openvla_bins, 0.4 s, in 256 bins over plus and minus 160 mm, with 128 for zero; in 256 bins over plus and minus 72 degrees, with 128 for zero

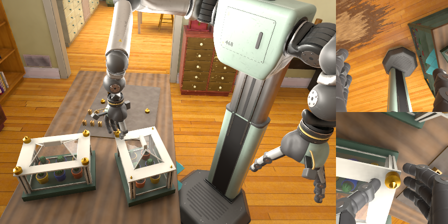R -204 80 976, -8 78 62, -62 -53 58, 36, tips 0 -27 145, 23 25 147, 0 26 147, -23 25 147. L 290 162 588, -6 79 62, -91 -30 29, 126, tips 0 76 145, 23 -74 147, 0 -74 147, -23 -74 147. Base. Camera 847, 6 -79 -61

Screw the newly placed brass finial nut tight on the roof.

128 129 129 131 80 90 47 128 133 128 128 122 128 128 123 128 128 121 128 128 128 128 128 128 128 255 128 128 128 128 128 128 128 128 128 128 128 128 128 128 128
